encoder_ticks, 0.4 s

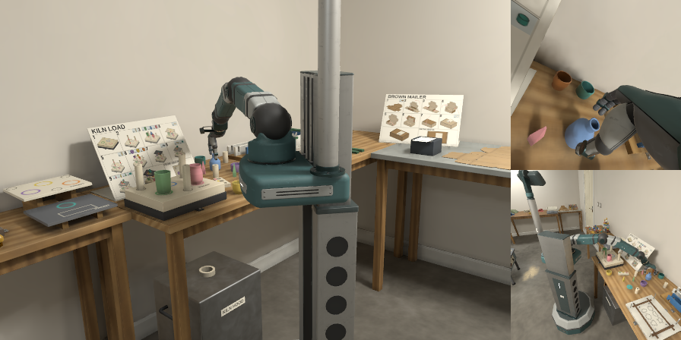R joints 79 72 44 21 0, 225 -782 876, 2 -8 -100, 19 -98 8, 68, tips 15 5 125, 21 88 125, 4 88 125. Torso joints 650. Base. Camera 226 1244 1326, -9 -96 -25, -99 10 -3
2949,2871,2552,2292,2048,68,15,5,125,21,88,125,4,88,125,650,0,0,2048

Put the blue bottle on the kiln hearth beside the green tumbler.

2949,2921,2526,2267,2047,68,15,5,125,21,89,125,4,89,125,650,0,0,2048
